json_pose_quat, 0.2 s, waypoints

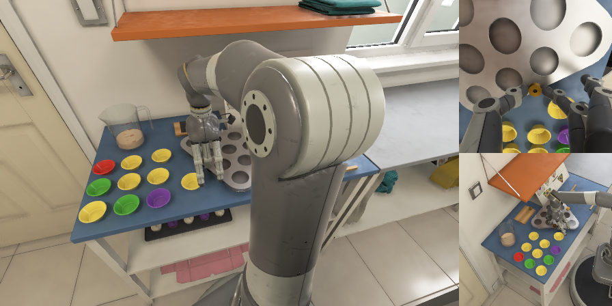R 494 -83 809, -2 1 -100, -95 30 2, 26, tips 0 -26 176, 30 95 176, 0 23 178, -30 102 174. Base. Head -31 42. Camera 12 114 1299, 63 -38 -67, -52 -86 0
{"arm": {"position": [0.494, -0.083, 0.809], "rotation": [0.005, 0.593, -0.805, -0.009], "gripper": 0.026, "thumb": [0.000, -0.026, 0.176], "index": [0.030, 0.095, 0.176], "middle": [0.000, 0.023, 0.178], "ring": [-0.030, 0.102, 0.174]}, "base": [0.000, 0.000, 0.000], "head": [-0.542, 0.737]}

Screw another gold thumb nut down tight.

{"arm": {"position": [0.493, -0.082, 0.809], "rotation": [0.005, 0.631, -0.776, -0.009], "gripper": 0.031, "thumb": [0.000, -0.028, 0.176], "index": [0.030, 0.115, 0.165], "middle": [0.000, 0.026, 0.178], "ring": [-0.030, 0.115, 0.165]}, "base": [0.001, 0.000, 0.001], "head": [-0.525, 0.735]}
